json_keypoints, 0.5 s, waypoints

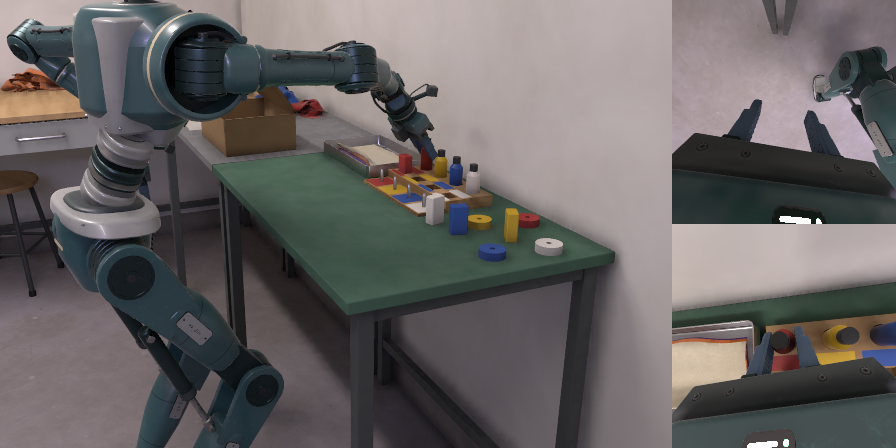R 698 -47 848, 57 -3 -82, -7 -100 -1, 29. L 128 396 702, 8 -3 -100, -31 -95 1, 60. Base. Camera -447 -1420 1305, 51 79 -34, 84 -54 -1
{"right": {"points": [629.3, -43.4, 946.1, 699.4, -22.2, 848.0, 696.2, -71.0, 847.4]}, "left": {"points": [117.9, 399.4, 821.6, 115.5, 357.4, 702.2, 140.2, 433.8, 701.8]}, "base": [0.0, 0.0, 0.000]}

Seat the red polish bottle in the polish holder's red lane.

{"right": {"points": [629.8, -43.2, 933.1, 699.9, -23.8, 835.0, 696.9, -69.2, 834.4]}, "left": {"points": [116.8, 398.6, 821.5, 115.8, 357.3, 701.9, 139.9, 433.9, 702.2]}, "base": [0.2, -0.3, 0.000]}
